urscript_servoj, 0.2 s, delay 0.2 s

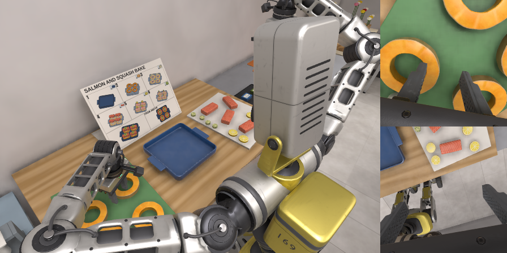R joints -5 138 37 82 -40 115 -157, 324 -325 424, 0 0 -100, 0 -100 0, 110. L joints 118 65 -123 114 -82 80 -105, 393 301 65, 0 0 -100, -50 87 0, 49. Torso joints 394. Base. Camera -89 412 755, 57 -50 -65, -64 -77 3
servoj([-0.0855, 2.4134, 0.6400, 1.4309, -0.7011, 2.0129, -2.7462]) # right
rq_move(0) # right
servoj([2.0618, 1.1405, -2.1384, 1.9916, -1.4374, 1.3882, -1.8346]) # left
rq_move(141) # left
set_torso([0.394])
set_base([0.000, 0.000, 0.0000])

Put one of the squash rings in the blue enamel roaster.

servoj([1.9904, 1.0634, -2.1308, 1.8854, -1.4381, 1.3341, -1.8661]) # left
